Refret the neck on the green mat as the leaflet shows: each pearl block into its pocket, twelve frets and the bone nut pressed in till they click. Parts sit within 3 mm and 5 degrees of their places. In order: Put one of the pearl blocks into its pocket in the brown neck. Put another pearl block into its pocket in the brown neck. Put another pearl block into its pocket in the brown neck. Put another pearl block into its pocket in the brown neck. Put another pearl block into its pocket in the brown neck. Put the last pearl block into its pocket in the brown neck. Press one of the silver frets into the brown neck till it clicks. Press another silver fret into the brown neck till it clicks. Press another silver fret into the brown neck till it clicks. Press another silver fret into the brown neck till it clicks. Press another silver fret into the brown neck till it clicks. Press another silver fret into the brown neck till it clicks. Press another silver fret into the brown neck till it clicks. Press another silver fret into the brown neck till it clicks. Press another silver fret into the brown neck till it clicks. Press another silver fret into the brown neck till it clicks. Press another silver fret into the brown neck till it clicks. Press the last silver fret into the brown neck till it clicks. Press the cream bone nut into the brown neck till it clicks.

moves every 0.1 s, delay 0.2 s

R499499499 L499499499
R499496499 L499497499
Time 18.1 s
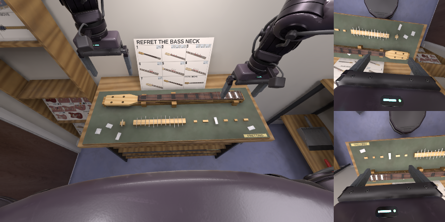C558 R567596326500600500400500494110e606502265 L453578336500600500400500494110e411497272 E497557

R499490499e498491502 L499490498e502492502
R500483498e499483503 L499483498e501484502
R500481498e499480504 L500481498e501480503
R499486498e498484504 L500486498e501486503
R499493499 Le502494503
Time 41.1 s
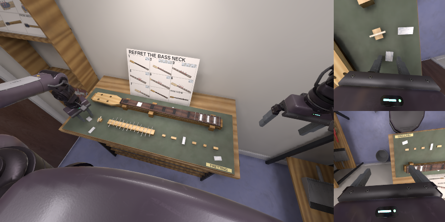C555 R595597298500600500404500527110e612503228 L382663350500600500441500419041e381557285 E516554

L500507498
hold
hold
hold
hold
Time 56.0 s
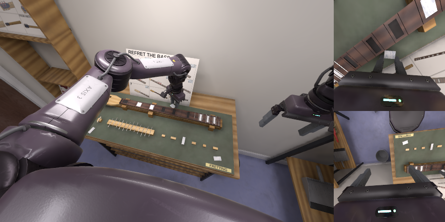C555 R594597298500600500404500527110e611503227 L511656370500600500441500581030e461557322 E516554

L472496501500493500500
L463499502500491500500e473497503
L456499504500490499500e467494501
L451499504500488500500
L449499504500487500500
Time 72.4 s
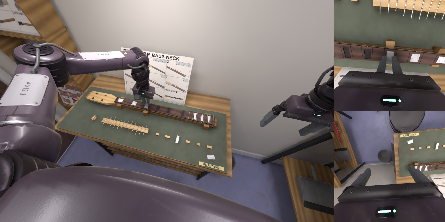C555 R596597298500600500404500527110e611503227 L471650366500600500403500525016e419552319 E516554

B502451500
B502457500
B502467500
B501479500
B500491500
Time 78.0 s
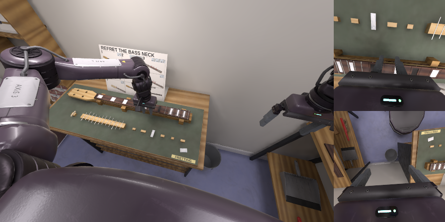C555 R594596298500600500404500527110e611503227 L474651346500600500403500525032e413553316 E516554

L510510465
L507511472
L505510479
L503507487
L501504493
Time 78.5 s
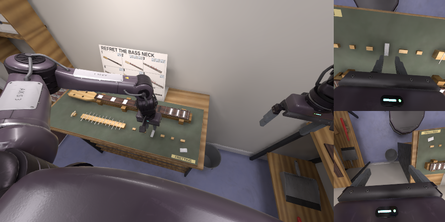C555 R594597298500600500404500527110e611503228 L479656328500600501403500525032e413557316 E516554

hold
hold
hold
hold
hold
L500499500
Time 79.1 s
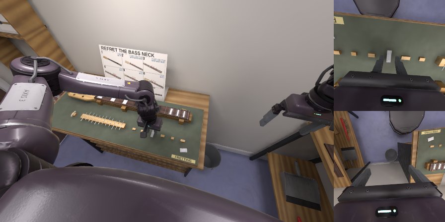C555 R594597298500600500404500527110e611503228 L480659324500600500403500525032e413558316 E516554

hold
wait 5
L500511499500501499494
L501521499e508508502
L500518498500500500500
L499510499
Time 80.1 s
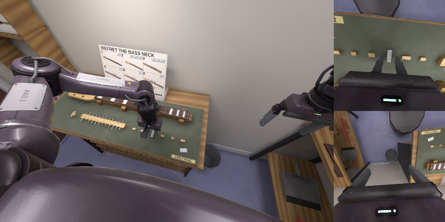C555 R594597298500600500404500527110e611503228 L480661325500600500403500526032e414559316 E516554

hold
hold
hold
hold
hold
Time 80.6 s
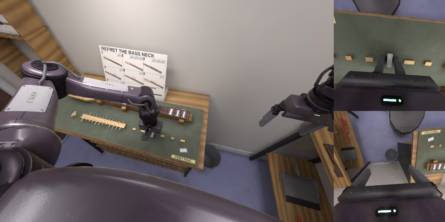C555 R594597298500600500404500527110e612503228 L480666325500600500403500526026e415562317 E516554

hold
L499495499
L499490499
L500491499
hold
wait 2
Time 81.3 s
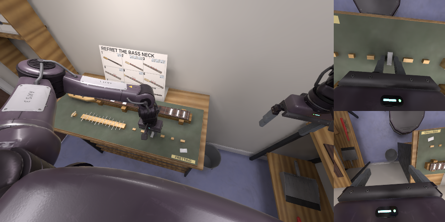C555 R594597298500600500404500527110e612503228 L480664324500600500403500526026e415560316 E516554

hold
hold
hold
L499499499500500500474
hold
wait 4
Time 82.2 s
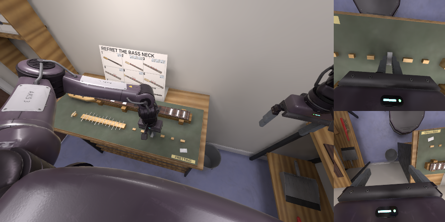C555 R594597298500600500404500527110e612503228 L480664324500600500403500526013e414560316 E516554

L500499500
L500497500
L500492502
L501486506
L503482514499500500500
L505480523
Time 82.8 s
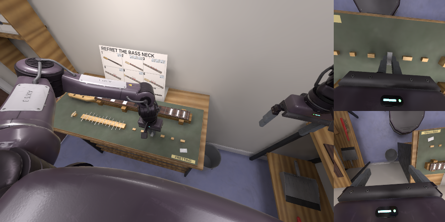C555 R594597298500600500404500527110e612503228 L480661326500600500403500526013e414560316 E516554

L508482532
L510485541e520490509
L510490545501500500500e525491510
L510495544
L509498536
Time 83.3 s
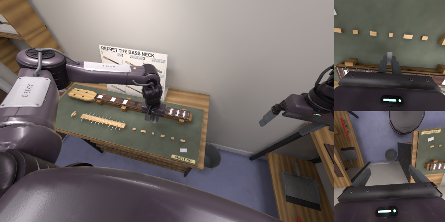C555 R594597298500600500404500527110e612503228 L484652343500600499403500526013e419554319 E516554

L506500528
L504499519
L502499510
L500499504
hold
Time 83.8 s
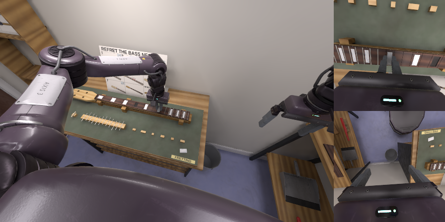C555 R594598298500600500404500527110e612503227 L488652359500600500403500526013e430555322 E516554

hold
hold
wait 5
L500504499500500496500
L500507499501500492500
L499506499
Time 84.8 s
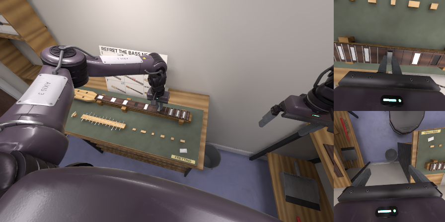C555 R594598298500600500404500527110e611503228 L489653360502600500403502526013e430556322 E516554

L499503499500500498500
L499502498
L497501498
L497501498500500504500
L498501498499500508500
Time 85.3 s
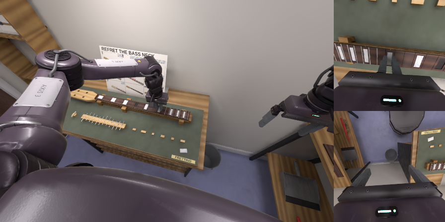C555 R594598298500600500404500527110e612503228 L489655360508600501404507526013e427557321 E516554

L500501499
L501500500
L501500499501500500500
L500500499
hold
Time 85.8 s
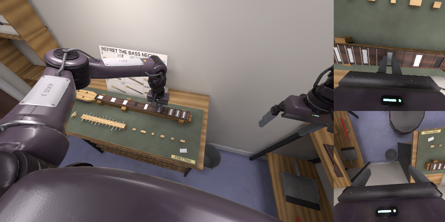C555 R594598298500600500404500527110e612503228 L488655360500600500403500525013e432557322 E516554

L499500499
hold
hold
L499500499500500500510
L500500499500500500508
hold
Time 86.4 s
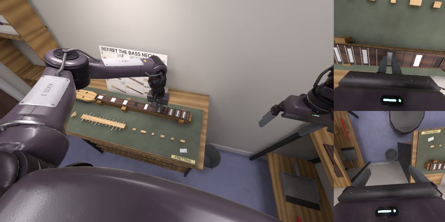C555 R594598298500600500404500527110e612503228 L488655360500600500403500525013e432557322 E516554

hold
hold
L499497498
L500493497500501500500
L503492492500504500500
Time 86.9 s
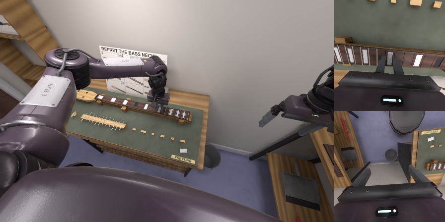C555 R594598298500600500404500527110e612503228 L489655360500600500403500526021e432557322 E516554

L507493486500509500515
L511495477500514500500e502494500
L515497470500519500500e505494501
L520499462500524500500e509497502
L524499457500528500500e514498503
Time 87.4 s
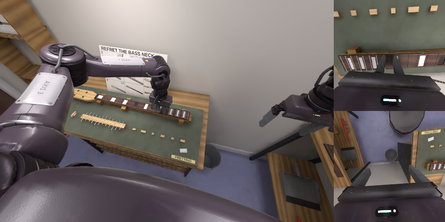C555 R594597298500600500404500527110e612503227 L493651352500600500409500542021e431553322 E516554

L525500453500529500500e517499503
L526500453500530500500e521500503
L525500453500530500500e525499503
L525500453500530500500e528499502
L524503454499529500500e529501500
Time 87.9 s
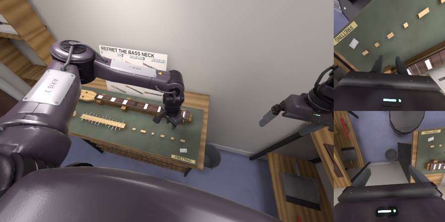C555 R594597298500600500404500527110e611503228 L506652328500600500444499583036e438552323 E516554

L522508457499527500500
L519512464500523499500
L514515472500518499500
L509515481500512500500
L505514488500507500500
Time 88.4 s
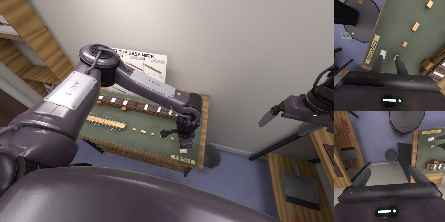C555 R594598298500600500404500527110e611503228 L519658305500600500494500600036e456556323 E516554

L502510494
L500506498500501500500
hold
hold
hold
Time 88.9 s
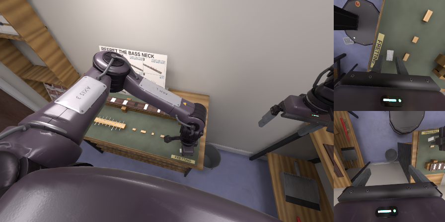C555 R594598298500600500404500527110e611503228 L521663302500600500501500600036e459559322 E516554

hold
hold
L498499499
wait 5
L498500499
hold
hold
hold
L498505500500500499496
L497511500500501499500
L497512500
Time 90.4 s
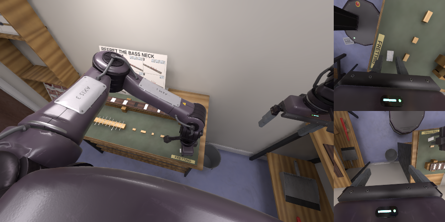C555 R594598298500600500404500527110e611503228 L521663302500600500501500600036e459559322 E516554

L498508500
L499504500
hold
hold
hold
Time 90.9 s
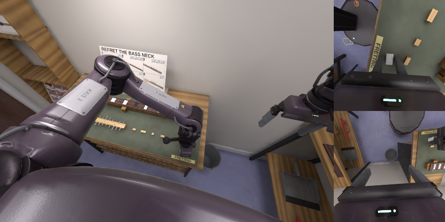C555 R594598298500600500404500527110e611503228 L520667302500600500502500600032e459562322 E516554

hold
hold
L499500499
L499498499
hold
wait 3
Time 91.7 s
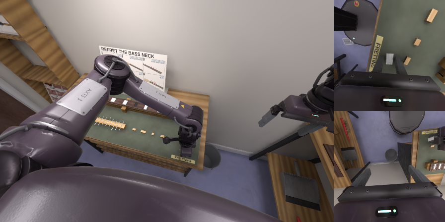C555 R594598298500600500404500527110e611503228 L520667302500600500502500600032e459561322 E516554

hold
hold
hold
hold
hold
L499499499500500500468
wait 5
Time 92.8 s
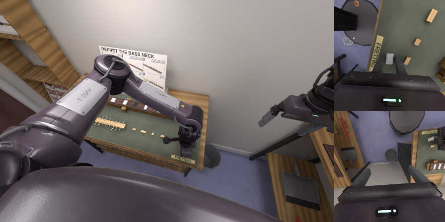C555 R594598298500600500404500527110e611503228 L520667302500600500502500600027e459561322 E516554

hold
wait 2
L499497500e501495501
L497491502500499500500
L494484505500497500500
L489479510500493500500
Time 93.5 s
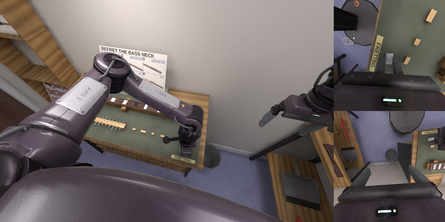C555 R594597298500600500404500527110e611503228 L520664302500600500501500600019e458559322 E516554

L483476517500489500500
L477476525500485500500
L472479532500480500500
L468484537500477500500e463488499
L466490538500476500500
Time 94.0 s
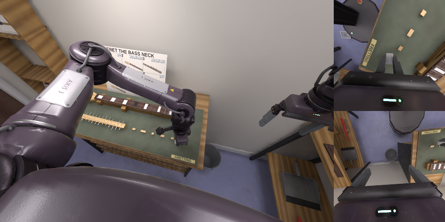C555 R594597298500600500404500527110e611503228 L510652314500600500477500597019e444552324 E516554

L465495540500476500500
L465498540500476500500
L465499540500476500500
L465500540500476500500
Re498500504 L465500539500475500500e485499495
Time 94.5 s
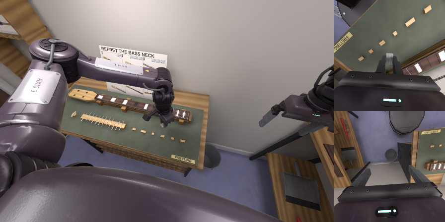C555 R594597298500600500404500527110e612503228 L494650334501600500439500579019e428550322 E516554

L465500539500475501500
L467499538501477500500
L470499535501479500500
L475499528500483500500
L481499521500487500500
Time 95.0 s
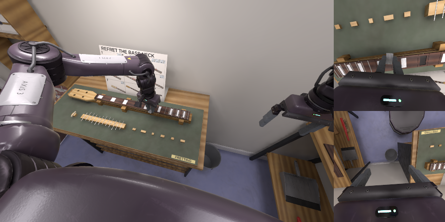C555 R594597298500600500404500527110e612503227 L474650358500600500408500540019e418551318 E516554

L487500514501491500500
L493499508501495500500
L497499503500497500500
L499499500
hold
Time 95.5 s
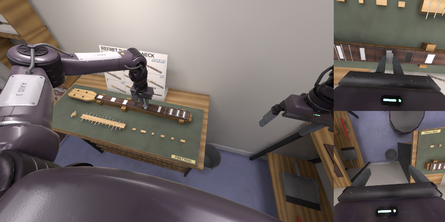C555 R594597298500600500404500527110e612503227 L467650365501600500403501526019e417552318 E516554

hold
hold
hold
L501499498
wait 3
B500504500
B500515500
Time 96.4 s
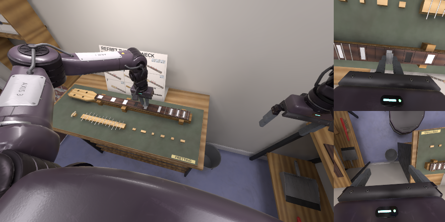C555 R594597298500600500404500527110e612503227 L468650365500600500403501525019e418552318 E516554

B500529500
B500536500
B500532500
B500520500
hold
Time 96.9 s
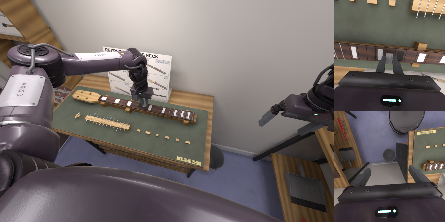C555 R593597298500600500404500527110e609503228 L467650366501600500403501525019e415552318 E516554

hold
hold
hold
hold
hold
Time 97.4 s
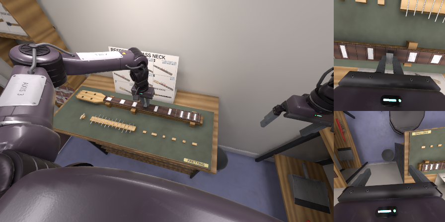C555 R595598298499600500404499527110e611503227 L468649365500600500403500525019e417552318 E516554

hold
hold
hold
hold
L501501498
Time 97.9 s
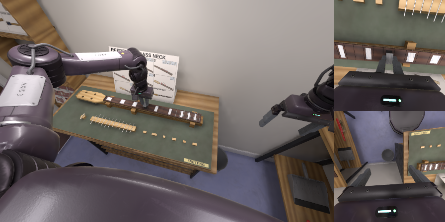C555 R595597298500600500404500527110e612503227 L468650365501600500403501525019e419552318 E516554

L499503498
L499504499
L500503499500500501500
L500501498
L500500498
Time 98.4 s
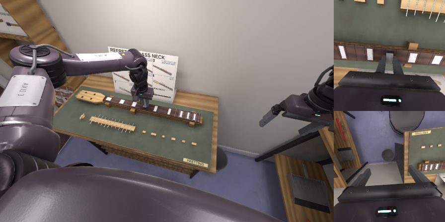C555 R594597298500600500404500527110e612503227 L468651365501600500403501525019e418552318 E516554

hold
hold
hold
hold
L498499499
hold
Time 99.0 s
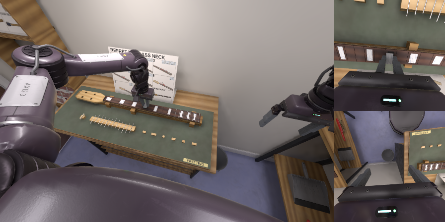C555 R594597298500600500404500527110e612503227 L468652365500600500403500525019e419553318 E516554

hold
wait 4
L499504499501500496500
L499508499502500494500
L499507499502500496500
L500503499
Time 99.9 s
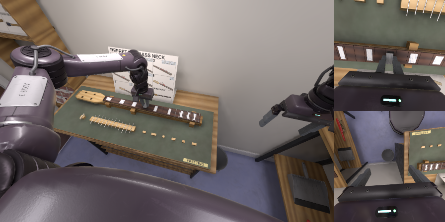C555 R594597298500600500404500527110e611503227 L468652365502600500403502525019e417553318 E516554

L498501498
L497501497
L497501497499500503500
L499501498498500505500
L501501499499500504500
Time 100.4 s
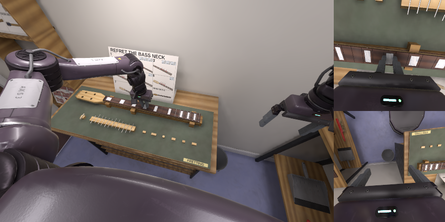C555 R594597298500600500404500527110e611503228 L467654365505600502403505525019e414554317 E516554

L502500500
L501500499500500500500
L500500499
hold
hold
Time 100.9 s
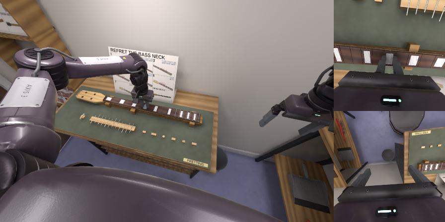C555 R594597298500600500404500527110e612503228 L467655365500600500403500525019e418554318 E516554

L500500499500500500510
L500500499500500500508
hold
hold
hold
hold
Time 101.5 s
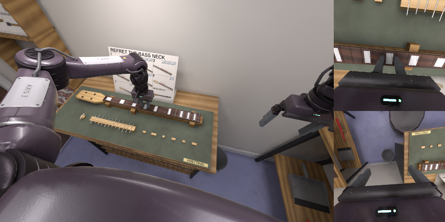C555 R594597298500600500404500527110e612503228 L467655365500600500403500525028e419554318 E516554

L499498498
L499495498500501500500
L498492497501504500500
L496492493501509500500
L494494488500515500540
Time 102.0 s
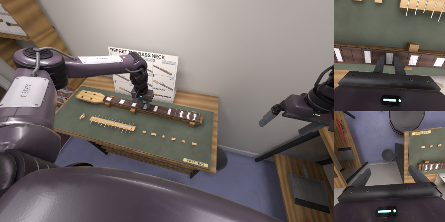C555 R594597298500600500404500527110e612503227 L467654365500600500404500527027e418554318 E516554

L491497484500520500540
L488499479500527500540e486492493
L486499475500533500540
L486499472500537500528
L485500471500538500500
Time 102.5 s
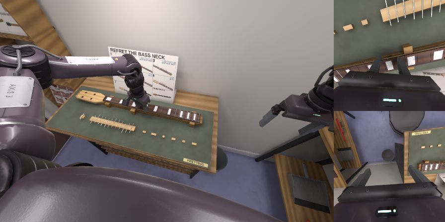C555 R594597298500600500404500527110e612503227 L463652357500600501421500562051e411551315 E516554

L485501471500538501500
L485504471500539501500e485494489
L486507473500537500500
L487509476500533500500e487506489
L489510479499527501500e489510491
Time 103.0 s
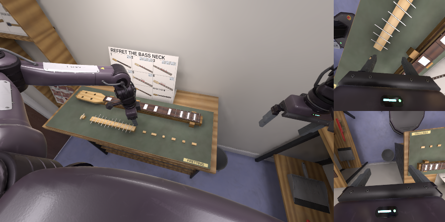C555 R594598298500600500404500527110e612503228 L454654340500600501489499599072e398548306 E516554

L492509484500520500500
L495507489500514500500
L497505493500508500500
L499502497500503500500
hold
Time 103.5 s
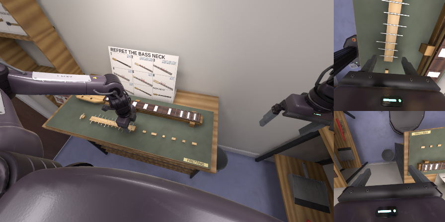C555 R595597298500600500404500527110e612503228 L450658333500600500524500597072e394550302 E516554

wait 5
L500499499
hold
hold
L500505499
L500510499
L500511499
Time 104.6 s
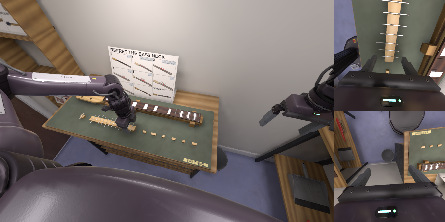C555 R594597298500600500404500527110e612503228 L450658332500600500525500597072e394550302 E516554

L500508500
L500504499
hold
hold
L500499499500500500460
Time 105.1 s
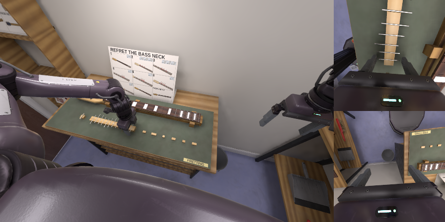C555 R594597298500600500404500527110e612503228 L450663332500600500525500597072e395552303 E516554

L500500499500500500460
L500500499500500500460
hold
L500499499500501500460
L500499499500501500490
L500499499500500500490
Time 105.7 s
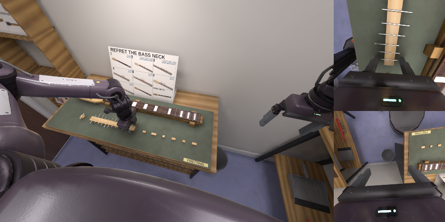C555 R594597298500600500404500527110e612503228 L450663332500600500525500597059e395552304 E516554

L500497499500499500490
L500495499
hold
hold
hold
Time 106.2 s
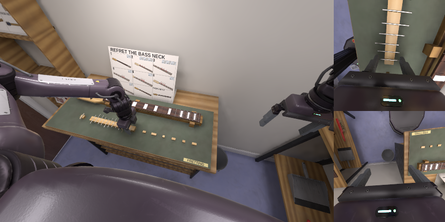C555 R594597298500600500404500527110e612503228 L450662332500600500525500597059e395552303 E516554

L500497500
L501494500
L507490502
L513486504
L522484507
L530484510
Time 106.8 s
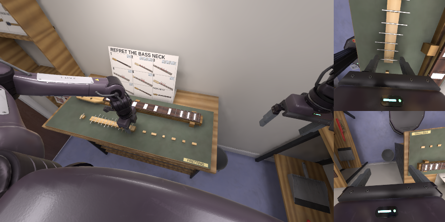C555 R594597298500600500404500527110e612503228 L452659333500600500525500597059e395551304 E516554

L538485515500501501500e534491525
L544488517501501502500
L547494517501500501500
L549498517500500499500
L549498518500500498500
